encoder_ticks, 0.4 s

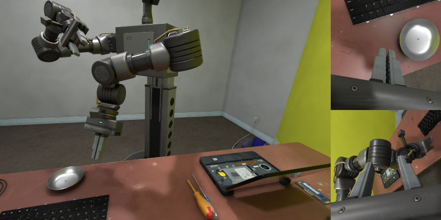R joints 76 20 -49 121 -70 -19 -11, 499 53 416, 33 82 -47, 30 -56 -77, 40. L joints 81 28 -103 99 -71 -36 -6, 584 214 85, 44 9 -90, 25 -97 3, 3. Torso joints 689. Camera 835 606 389, -82 -48 -32, -52 85 5
2918,2276,1493,3422,1249,1830,1924,40,2973,2366,879,3180,1246,1633,1984,3,689

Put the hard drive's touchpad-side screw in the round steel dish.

2918,2274,1493,3421,1249,1829,1924,41,2953,2252,850,3019,1356,1604,1843,0,689
